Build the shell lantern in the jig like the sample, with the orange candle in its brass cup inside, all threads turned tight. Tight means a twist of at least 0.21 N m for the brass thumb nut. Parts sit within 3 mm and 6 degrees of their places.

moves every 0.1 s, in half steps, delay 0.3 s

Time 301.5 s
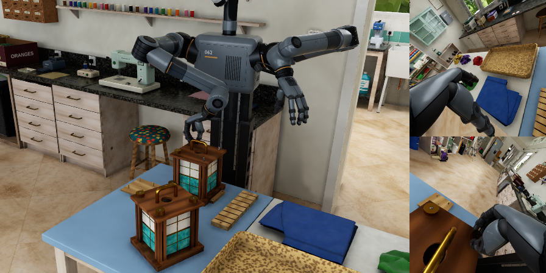C522 R494655633501600499423501563018t517529623i525564624m506564624r487540563e443565645 L575608581498600501457498590096t517513622i529394623m506393625r482393621e641548650

R501500502499604498500t502517495r500501497
R501500502497604499500t502515496i500495499m500491497e442500542
R501500502498604501500t501514496
R500500500500602500500m500492497r500501499e443492552
R500502500499602498500
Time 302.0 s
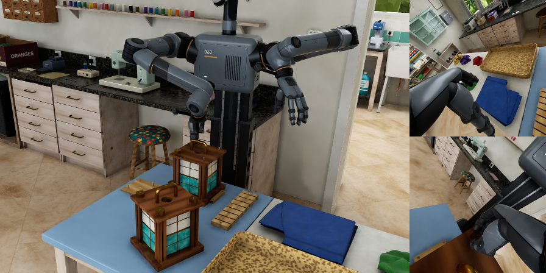C522 R494655633499600499512502599019t517529623i525564624m506564624r487541558e431569651 L575608581498600501457498590096t517513622i529394623m506393625r482393621e641548650

R500502500497604499500t501514497i500496499r500501499e448476563
R500500500498602501500t501514496r500501499
R499502498498594501500e470462551
R499502498498582501500t501511497m500494498
R501500497499548498500t500503499i500499499m500498499
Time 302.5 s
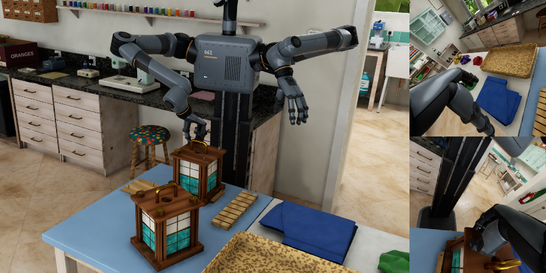C522 R494655633497600500590503544019t517529623i525564624m506564624r487542557e416565667 L575608581498600501457498590096t517513622i529394623m506393625r482393621e641548650

R501500497499506498500t500499500i500501500m500501500
R499502498500458500500t500499500e504532485
R499502498501420502500t500499500i500502500m500502500
R500500500500402500500t500498500i500502500m500502500
R502498499502396499500t500497500i500502500m500503500
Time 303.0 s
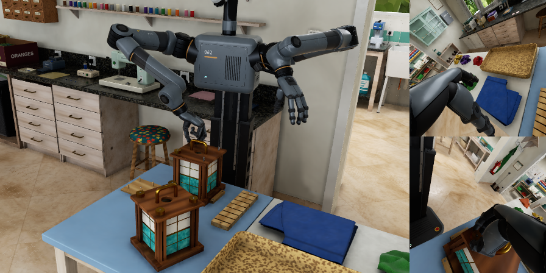C522 R494655633497600500600503504022t517527623i525565624m506566624r486543556e411558675 L575608581498600501457498590096t517513622i529394623m506393625r482393621e641548650

R503500501503394501500i500502500e556522430
R501500502503394501500i500501500m500502500r500499501
R500498500501394502500r500499505e563508441
R501498502501394502500m500501500r500497506
R500500500501394502500i500501500r500498507e561498455
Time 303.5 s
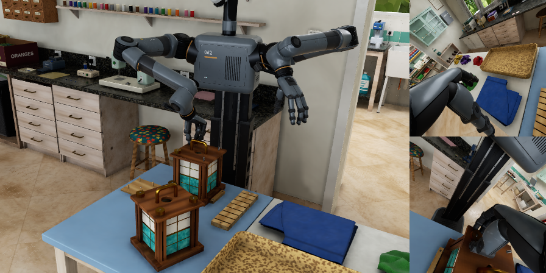C522 R494655633499600499556502583028t517524623i526569624m506569624r486543556e420569662 L575608581498600501457499590096t517513622i529394623m506393625r482393621e641548650

R500500500501394502500r500499505e562484458
R500500500501394502500r500500504e554474469
R500500500500394500500t500502500i500499500m500498500r500500503
R500498500500396500500t501503500i500499500m500499500e535480484
R500498500501402502500t501512497i500495499m500495498r500501499
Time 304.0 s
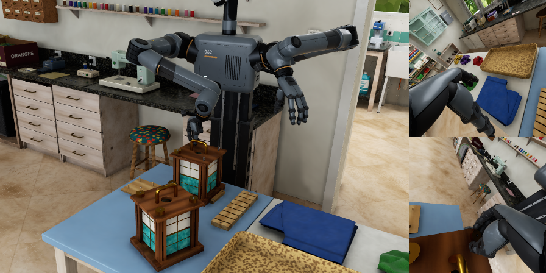C522 R494655633501600499461501592030t517524623i526570624m506570624r487540564e436569649 L575608581498600501457498590096t517513622i529394623m506393625r482393621e641548650

R499500503501436502500t500503500i500497500m500496500r500501500
R499500503500482500500t500498501i500497501
R498500501498538501500t500501500i500501500m500501500r500500501
R498500501498582501500t501518495i499493498m500494497r500500498
R498500501500600500500t504534487i499484495m500485494r500500497e475516512
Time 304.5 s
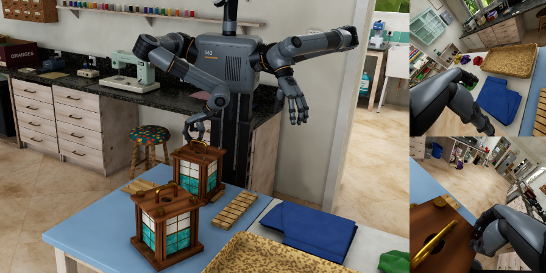C522 R494655633501600500407501537022t517527623i525567624m506565624r487541566e444564644 L575608581498600501457498590096t517513622i529394623m506393625r482393621e641549650

R497502499500606500500t505536485i499483495m500484494
R498500501500606500500t505534486m500486495r500500497
R496500502499606498500t505530488i499485495m500488495r500500497e450506529
R496500502497606499500t505526491i499488496m500490496
R498502501498606501500t505521493i499491497m500492497r500500497e441498544
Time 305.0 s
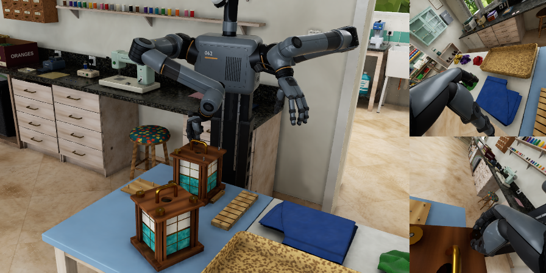C522 R495655633500600499462501592018t515530623i525565624m506563623r487541564e439568647 L575608581498600501457498590096t517513622i529394623m506393625r482393621e641549650

R498500501500606500500t505516495i499493498m500495498
R498500501499606498500t504513497i500495499m500497499r500501497e441484558
R497502503499606498500t503511497i500495499
R497500503499606498500t502510498m500498500r500501498
R499502503500600500500m500497499r500501498e459466560
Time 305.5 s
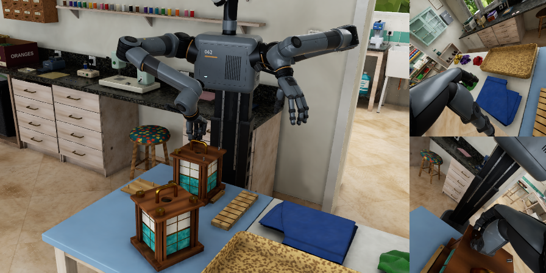C522 R494655632498600499557502582018t516529623i525565624m506563623r487541559e424568658 L575608581498600501457498590096t517513622i529394623m506393625r482393621e641548650

R499502503498592501500t503512497m500496499
R499500503499568498500t502506498i500497499m500498499r500501500
Rt500499500i500499500m500499500r500499501
R501502502500486500500t500499500i500501500m500501500
R499502503500440500500t500499500i500502500m500502500e507538477
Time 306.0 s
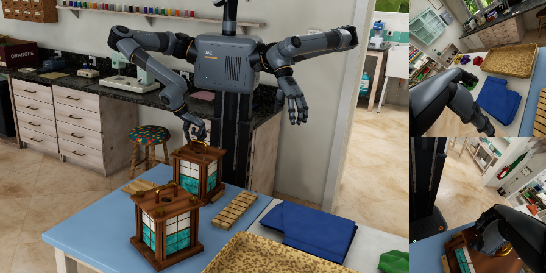C522 R494655632496600500600504505019t516529623i525566624m506564624r486543556e412560673 L575608581498600501457498590096t517513622i529394623m506393625r482393621e641549650

R499502503500410500500t500498500i500503500m500503500
R500500500502398499500t500497500i500503500m500503500
R501498497502394499500i500502500e551526433
R501498497500394500500i500499500
R502500499501392502500t501499500i500499500m500502500r500499504e565510435
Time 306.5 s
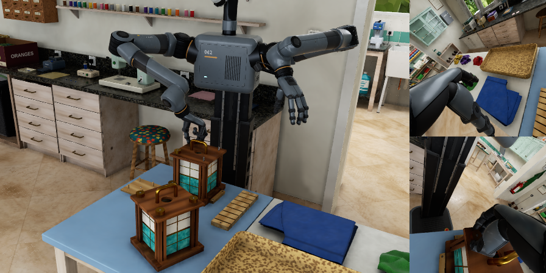C522 R494656633498600499589503546025t516526623i525569624m506567624r487542557e413565671 L575608581498600501457498590096t517513622i529394623m506393625r482393621e641548650

R500500500501392502500r500499505
R500500500499392503500i500501500r500498506e562502452
R500500500499392503500t500499500r500500505e565486455
R500500500499392503500r500500504e560476464
R500500500500394500500
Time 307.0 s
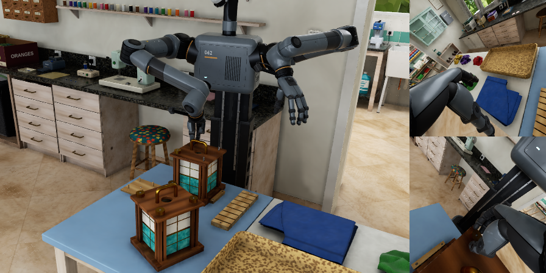C522 R494655633500600499507501600028t517524623i526569624m506569624r487540561e428570654 L575608581498600501457498590096t517513622i529394623m506393625r482393621e641549650

R500500500500394500500m500501500r500500502e538480483
R500500500498392501500t501506499i500497500m500498500r500500501
R498500501498410501500t500501500i500499500m500500501
R498498501500454500500t500506500i499494500m500494500
Rt500502500m500496500
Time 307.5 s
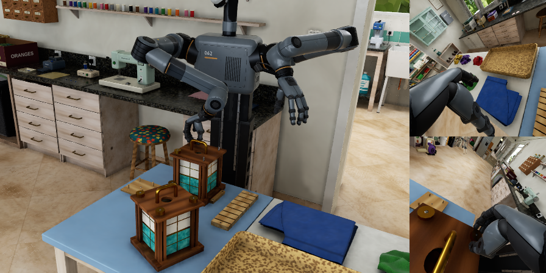C522 R494655632501600500418501557030t517524623i526570624m506570624r487540566e442566645 L575608581498600501457498590096t517513622i529394623m506393625r482393621e641549650

Rt500503500m500495500
R500502500i500498500m500499500
Rt502518495i499492497m500492497r500500498
Rt504532487i499484494m500486493r500500497
R500500500500506500500t505538482i498480492m500482491
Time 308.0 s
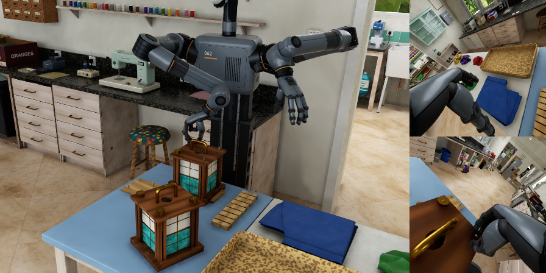C522 R494655633501600500404501530022t517527623i525565625m506565625r487540567e444563645 L575608581498600501457498590096t517513622i529394623m506393625r482393621e641549650

R500500500500518500500r500500497
R500500500500528500500m500482492r500500497
R501500502500534500500t505534484
R499500503500536500500t505528489i499484495m500486494r500500497
R499500503500536500500t504525491i499486496m500487495
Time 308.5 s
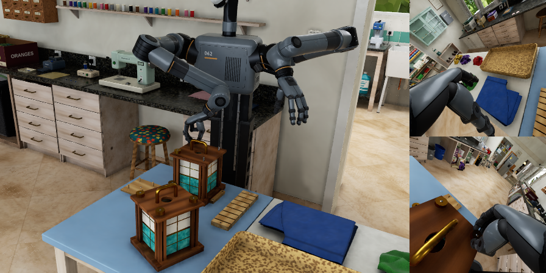C522 R494655632501600500408501538017t516531623i525564624m506564624r487540563e444564645 L575608581498600501457498590096t517513622i529394623m506393625r482393621e641549650

R501500502500536500500t505527489i499485495m500486494r500500497e496500502
R501500502500536500500r500501497
R500500500500536500500t504525490i499486495m500487494
R500500500500536500500m500487495
R500500500500536500500r500501499
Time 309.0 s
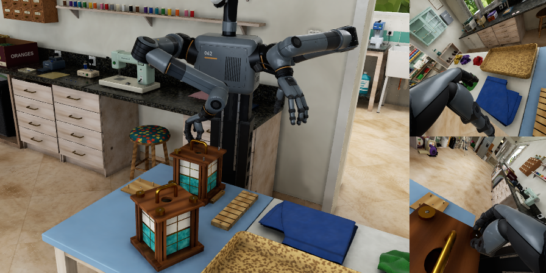C522 R494655632500600499426501567018t516530623i525564624m506564624r487540559e442566645 L575608581498600501457498590096t517513622i529394623m506393625r482393621e641549650

R500500500500536500500
R501500502497534499500
R501500502497534499500
R500500500500536500500
R500500500500536500500t504528489i499485495m500486494r500501500e484500509
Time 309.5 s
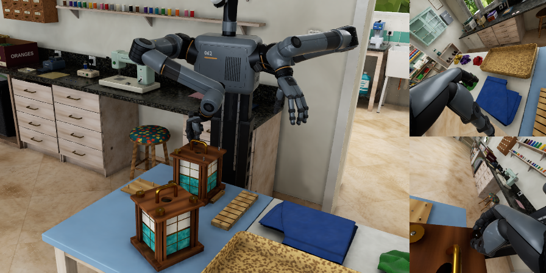C522 R494655632500600499453501588018t517530623i525564624m506564624r487542557e439568647 L575608581498600501457498590096t517513622i529394623m506393625r482393621e641549650

R500500500500536500500t504526491i499486496m500487495
R500500500500536500500
R500500500500536500500i499486495
R500500500499534498500t504526490e482494513
R500500500497534499500t504525490i499486495
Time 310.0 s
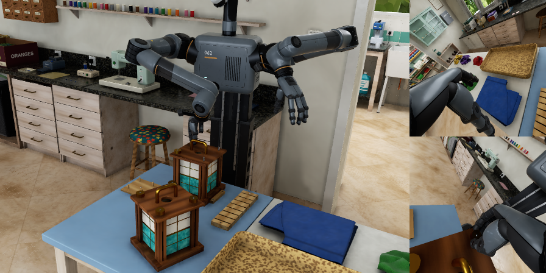C522 R494655633499600499486501599018t517530623i525564625m506564624r486543556e435569649 L575608581498600501457498590096t517513622i529394623m506393625r482393621e641549650

R502500499498536501500m500488495
R502500499500536500500t504526490m500487494
R500500500500536500500t504528489i499485495m500486494
R500500500500536500500t505531487i499483494m500485493
R502500499500534500500t505532486m500484493
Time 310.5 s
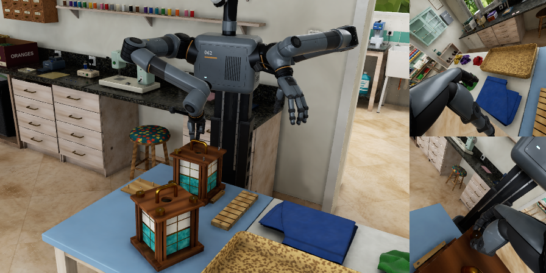C522 R494655633499600499520502598018t517530623i525564624m506564624r486543556e429568653 L575608581498600501457498590096t517513622i529394623m506393625r482393621e641549650

R502500499499534498500t505528489i499485495m500486494e481490517
R500500500497536499500t505531487i499483494m500485493
R502500499498536501500t506535484i498481493m500483492
R502500499500536500500t506536483m500482492
R502500499500536500500t507536483
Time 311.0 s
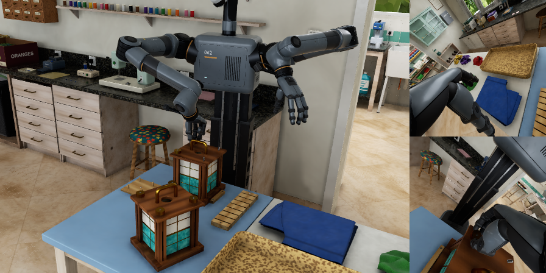C522 R494655633499600499551501586018t516530623i525564624m506564624r486543556e424568658 L575608581498600501457499590096t517513622i529394623m506393625r482393621e641549650

R502500499500536500500
R502500499499536498500
R502500499497536499500t507535484m500483492e482488524
R502500499498532501500
R501500497500522500500t507534485i499482493
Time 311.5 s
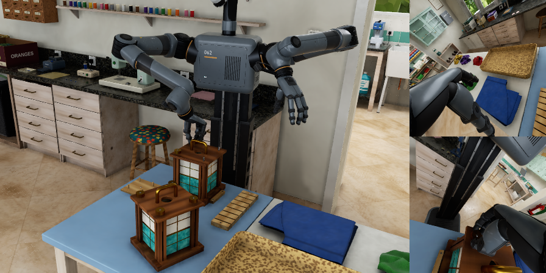C522 R494655633498600500577502563017t515530623i525564624m506564624r486543556e418567664 L575608581498600501457498590096t517513622i529394623m506393625r482393621e641548650

R501500497500516500500
R501500497500514500500t508532486i499483494m500484493
R501500497500512500500
R501500497498512501500
R501500497498512501500
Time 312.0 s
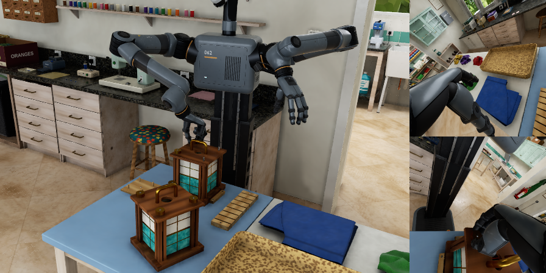C522 R494655633498600500590502544017t514530623i525563624m506564624r486543556e415565669 L575608581498600501457499590096t517513622i529394623m506393625r482393621e641549650

R501500497500512500500
R501500497500512500500t509532486
R501500497498512501500e498488505
R502500499500498500500
Rm500485493
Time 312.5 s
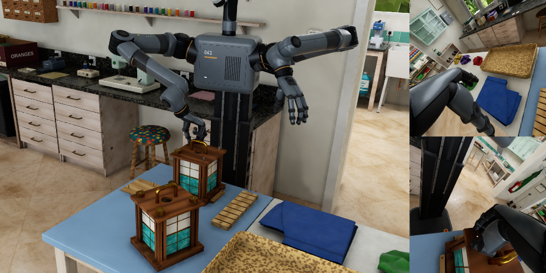C522 R494655633498600500594502533017t515530623i525563624m506564624r486543556e413564671 L575608581498600501457499590096t517513622i529394623m506393625r482393621e641549650

hold
R500500500
hold
R500500500500502500500
R500500500500510500500
R500500500500518500500
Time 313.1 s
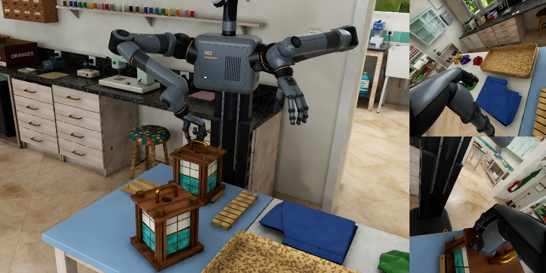C522 R494655633498600500594501533017t516530623i525564624m506564624r486543556e413563671 L575608581498600501457498590096t517513622i529394623m506393625r482393621e641549650

R500500500500520500500
R502500499500520500500
hold
hold
R500500500500504500500t510532486i499484494
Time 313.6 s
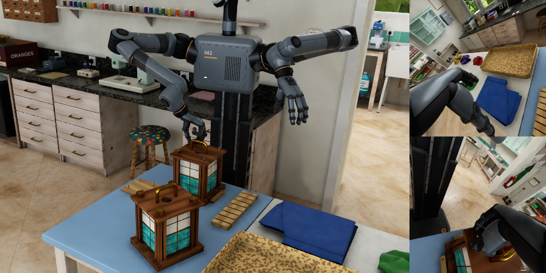C522 R494655633498600501597501524017t515530623i525563624m506564624r486543556e412562672 L575608581498600501457498590096t517513622i529394623m506393625r482393621e641549650

R500500500500512500500
R502500499500518500500
R500500500500520500500
R500500500500520500500
R502500499500514500500
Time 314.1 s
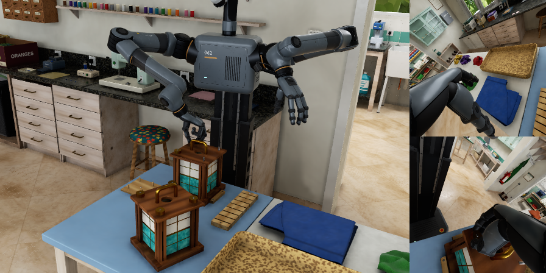C522 R494655633499600501599501516017t516530623i525563624m506564624r486543556e412562674 L575608581498600501457498590096t517513622i529394623m506393625r482393621e641549650

hold
R499500498
hold
hold
R499500498500510500500
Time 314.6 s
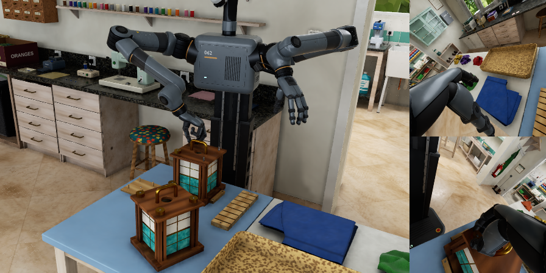C522 R494656633499600501600501503017t516530623i525563624m506564624r486543556e411560676 L575608581498600501457498590096t517513622i529394623m506393625r482393621e641549650

R499500498500518500500
R499500498501520502500
R499500498500518500500
R499500498500512500500t510533485m500483492
hold
hold
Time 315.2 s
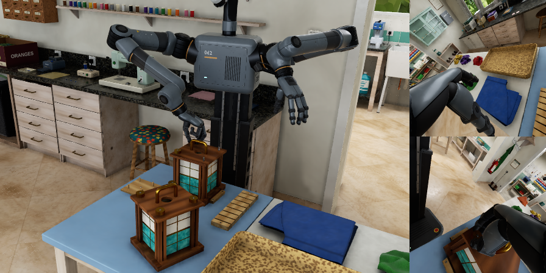C522 R494656633498600502600502494017t516530623i525563624m506564624r486543556e410559677 L575608581498600501457498590096t517513622i529394623m506393625r482393621e641549650

R499500498500500500500t507526490i499487496m500487495
R499500498500496500500t502509498i500496499m500496499
R499500498498496501500t500499500i500501500m500501500
R499500498500496500500t500499500i500501500m500501500
R499500498500496500500t500499500i500502500m500502500
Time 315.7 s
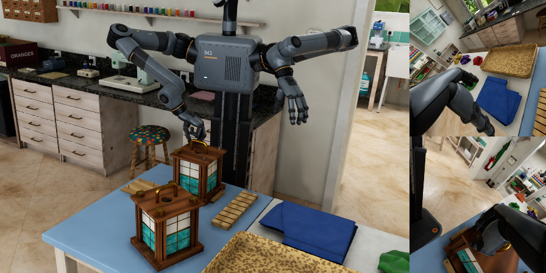C522 R494656633499600502600502490018t516530623i525563624m506564624r486543556e410559677 L575608581498600501457498590096t517513622i529394623m506393625r482393621e641549650

Rt500498500i500502500m500502500
Rt500494500i500505500m500505500r500499502
Rt501492500i501508500m500507500r500499505
Rt501495500m500504500r500497507
Ri500503500r500498507
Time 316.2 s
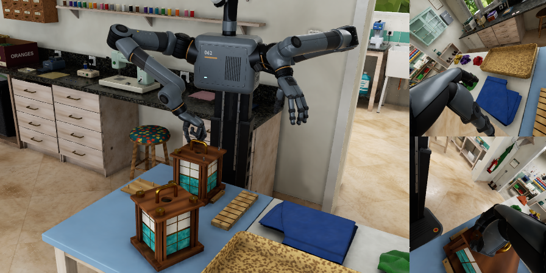C522 R494655633498600501600502495024t516527623i525567625m506567624r486543556e410559677 L575608581498600501457498590096t517513622i529394623m506393625r482393621e641549650

R500498500r500499505 L502500499
R500482500i500499500r500500503 L515504495
R501462502t500499500i500501500m500501500e499478512 L534510489
R501432502500498500500i500501500r500500501e498464521 L562518481
R499408498 L585524475501500497500
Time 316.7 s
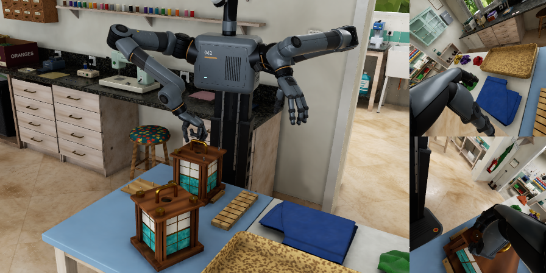C522 R494655633498600501600502494036t517521623i526574625m506573624r487540565e410559677 L575608581498600501457498590096t517513622i529394623m506393625r482393621e641549650

R496410482500502500500 L596528470
R493430459500506500500 L595530468
R484476430502508499500 L583528471
R478518409502510499500e520516452 L564526475
R476540399500512500500 L536524483
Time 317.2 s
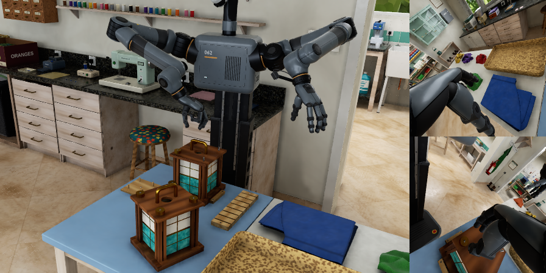C522 R493637632498600501600502494038t517520623i526574625m506574625r487540566e409551683 L593614575499600502457498590096t517513622i529394623m506393625r482393621e640541660

R476546399498512501500 L515518493
R476546403500512500500 L503508501
R476546403498512501500e531540447
R476546403498512501500e537538446
R476546403498512501500
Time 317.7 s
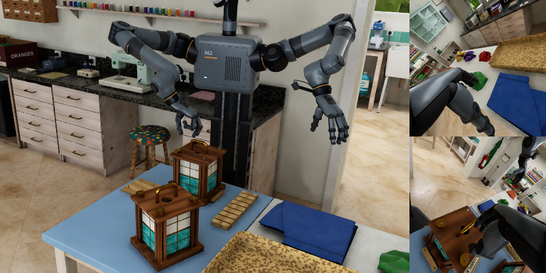C522 R488640608499600502599501485038t517520623i526574625m506574625r487540566e414556672 L608621569499600502457498590096t517513622i529394623m506393625r482393621e640539663

R476550403498514501500
R472558409498516501500
R462570431498518501500e539552469
R454584457498522501500 L498500501
R450590492496524502500
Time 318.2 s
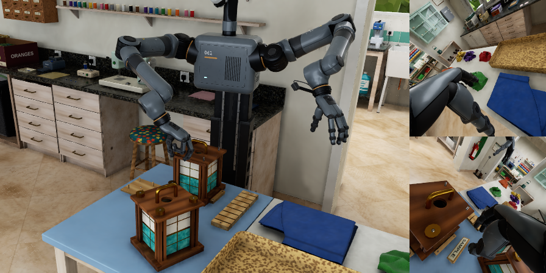C522 R482653581500600503596501473038t517520623i526574625m506574625r487540566e424570658 L608621569499600501457498590096t517513622i529394623m506393625r482393621e640539663

R449592523496524502500
R449588543498524501500e468524532
R452584553498522501500e468520532
R459576549498520501500e474520529
R469564538499516498500e484522523
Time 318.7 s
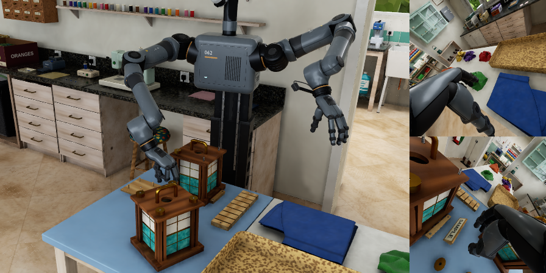C522 R470675573500600502589501454038t517520623i526574625m506574625r487540566e427584656 L607621569499600502457498590096t517513622i529394623m506393625r482393621e640539662

R483546521500508500500
R493526508
R499512503
hold
hold
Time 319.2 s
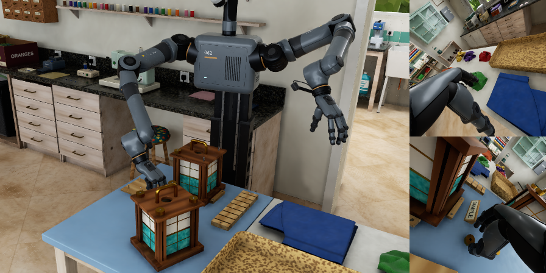C522 R460694584500600502580501440038t517520623i526574625m506574625r487540566e422589662 L607621569499600501457498590096t517513622i529394623m506393625r482393621e640539662

R500498500
hold
hold
R500512500
R500524500497502499500t500502500i500497500m500497500
R502526499t500505500i500495500m500495500
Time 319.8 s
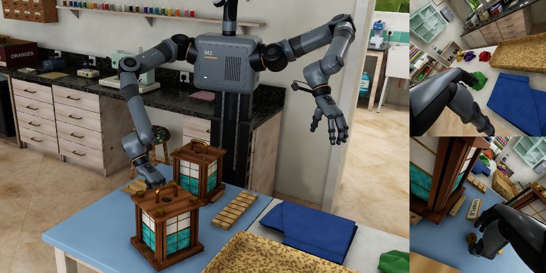C522 R460696584500600502580501440038t517520623i526574625m506574625r487540566e423590662 L607621569499600501457498590096t517513622i529394623m506393625r482393621e640539662

R500518500
R500510500t500504500i500495500m500495500
Rt500503500i500495500m500495500
Rt500503500i500495500m500495500
Rt500503500i500495500m500495500
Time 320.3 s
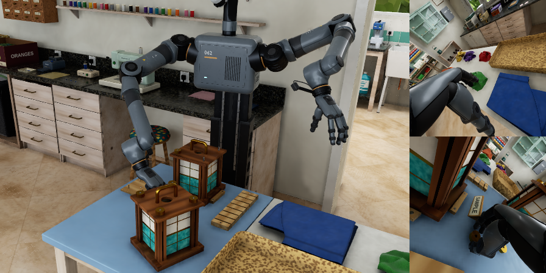C522 R460701584500600501580500440029t517524623i526570625m506569625r487540566e424595662 L607621569499600501457498590096t517513622i529394623m506393625r482393621e640539662

Rt500501500i500495500m500495500
Rt500499500i499494500m500500499
Rt500506499i500498499m500498499
Rt501513497i500497498m500496498r500500497
hold
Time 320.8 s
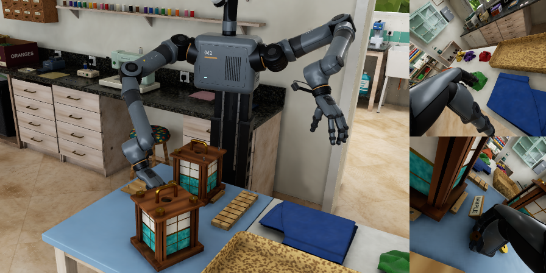C522 R460701584500600501580500440022t517525624i525563625m506563625r487540566e424595662 L607621569499600501457498590096t517513622i529394623m506393625r482393621e640539662

Rt501510498r500500497
R500496500t501510498i500495499m500494498r500500497
R500484500500496500500r500500497
R500466500500492500500r500500497
R500436500500478500500r500500497e484466503
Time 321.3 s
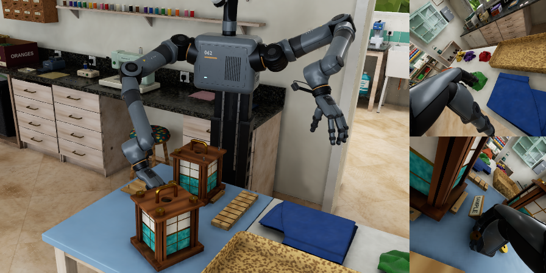C522 R460701584500600501580500440020t517527623i525564624m506564625r487540563e424595662 L607621569499600502457498590096t517513622i529394623m506393625r482393621e640539662

R498410501501464502500t501511497e482458504
R500396500501458502500t501513496i500494498m500493497r500501497e484456503
R503394501500456500500t502515496e490458498
R502392499502454499500i499493498m500492497e498458495
R500392500502454499500r500501499e502460490
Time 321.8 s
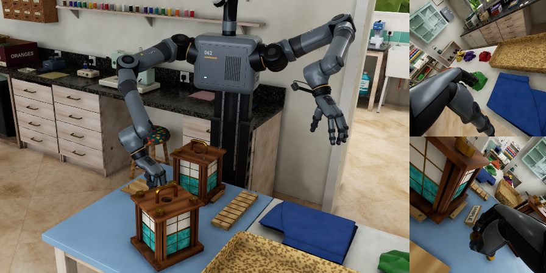C522 R460685584499600500590501457020t517527623i525563625m506563624r487540559e421588663 L607621569499600502457498590096t517513622i529394623m506393625r482393621e640539662

R500392500502454499500e506462489
R503392501501452502500e509462487
R512396508501448502500e519462478
R524404515503442501500e523464474
R545424526502438499500e525474473
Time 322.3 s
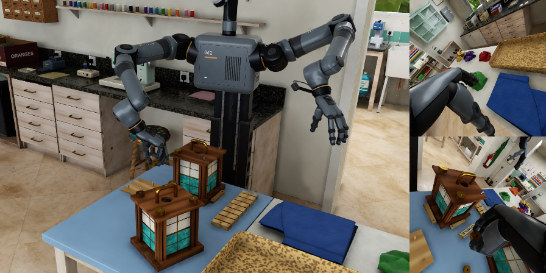C522 R460655584499600500600501499019t517528623i525563624m506563624r487542557e420577662 L607621569499600502457498590096t517513622i529394623m506393625r482393621e640539662

R564448535500436500500e527480472
R579470543501436502500
R589486550501436502500
R592496553501436502500
R593500554503438501500e546496466
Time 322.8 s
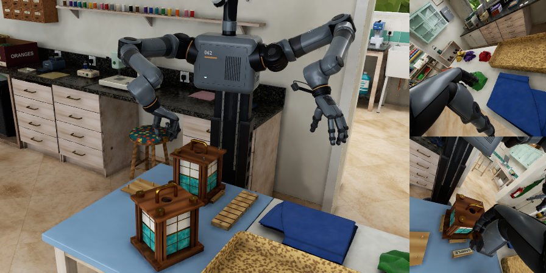C522 R471635590499600498585502553019t517528623i525563624m506563624r487542557e425568657 L607621569499600502457498590096t517513622i529394623m506393625r482393621e640539662

R592500553502438499500e550496466
R592500553500438500500e552498470
R592500553500438500500e560498468
R589504552501440502500
R582522546501446502500
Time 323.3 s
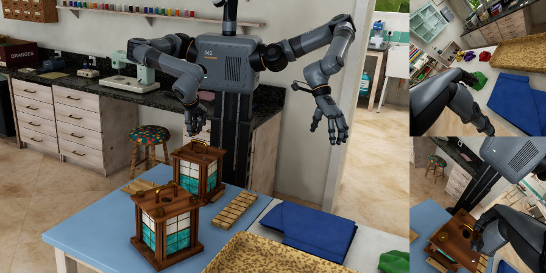C522 R497634605499600498539502592019t517528623i525563624m506563624r487542557e436567649 L607621569499600502457498590096t517513622i529394623m506393625r482393621e640539662

R570544538500454500500
R542556525499470498500
R518556511499486498500e522522495
R504542505
R499524503500500500500
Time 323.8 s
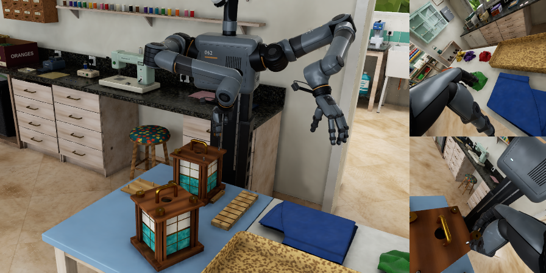C522 R519641617499600498489502599019t517528623i525563624m506563624r487542557e453570641 L608621569499600502457498590096t517513622i529394623m506393625r482393621e640539662

R500510500
hold
Rt500514496r500501500
hold
hold
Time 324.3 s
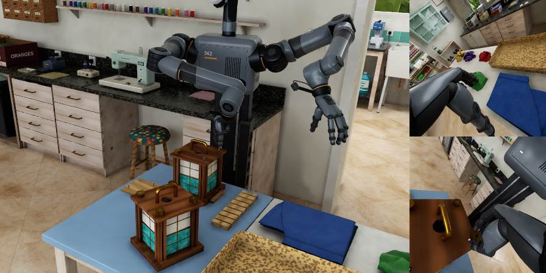C522 R520649618500600498486502599019t517528623i525563624m506563624r487542557e457575640 L607621569499600501457498590096t517513622i529394623m506393625r482393621e640539663

hold
R498504501
R498508501502500499500
R498510501504500498500
R498510501
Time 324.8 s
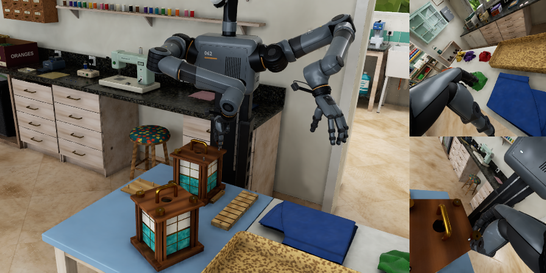C522 R520649618500600498486502599019t516528623i525563624m506563624r486543557e457575640 L607621569499600502457498590096t517513622i529394623m506393625r482393621e640539663

R500512500
R501512502
R501510502
R501510502
R500510500
